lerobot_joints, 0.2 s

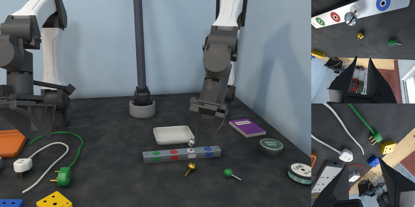R joints -6 -17 123 47 88 36, 334 -298 113, 45 -2 -89, 60 75 28, 75. L joints 27 6 109 33 85 2, 397 107 91, 43 -33 -84, 48 87 -9, 29. Camera 969 -110 439, -91 15 -38, 16 99 1
{"right_j1.pos": -6.0, "right_j2.pos": -16.8, "right_j3.pos": 123.1, "right_j4.pos": 47.2, "right_j5.pos": 88.3, "right_j6.pos": 36.1, "right_grip.pos": 100, "left_j1.pos": 27.4, "left_j2.pos": 5.8, "left_j3.pos": 108.7, "left_j4.pos": 32.9, "left_j5.pos": 84.9, "left_j6.pos": 1.7, "left_grip.pos": 39}

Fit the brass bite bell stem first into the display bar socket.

{"right_j1.pos": -6.0, "right_j2.pos": -16.8, "right_j3.pos": 123.1, "right_j4.pos": 47.2, "right_j5.pos": 88.3, "right_j6.pos": 36.1, "right_grip.pos": 100, "left_j1.pos": 30.6, "left_j2.pos": 9.1, "left_j3.pos": 107.1, "left_j4.pos": 31.4, "left_j5.pos": 85.4, "left_j6.pos": -6.2, "left_grip.pos": 39}
